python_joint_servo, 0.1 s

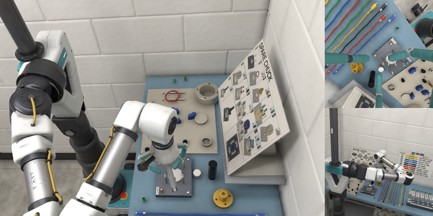R joints 65 70 -55 140 92 -104 -39, 397 -279 196, 0 -1 -100, -30 95 -1, 43, tips 0 -27 169, 24 14 170, -25 14 170. Torso joints 435. Base. Camera 482 -727 1073, -10 64 -76, 99 5 -9
arm.servo_j([1.134, 1.215, -0.966, 2.443, 1.607, -1.814, -0.688])
arm.gripper.move(0.043)
arm.move_thumb(0.000, -0.027, 0.169)
arm.move_index(0.024, 0.014, 0.170)
arm.move_middle(-0.025, 0.014, 0.170)
torso.move(0.435)
base.move(0.000, 0.000, 0.000)

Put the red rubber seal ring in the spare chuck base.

arm.servo_j([1.130, 1.060, -1.018, 2.449, 1.545, -1.843, -0.643])
arm.gripper.move(0.040)
arm.move_thumb(0.000, -0.025, 0.168)
arm.move_index(0.022, 0.013, 0.168)
arm.move_middle(-0.022, 0.013, 0.168)
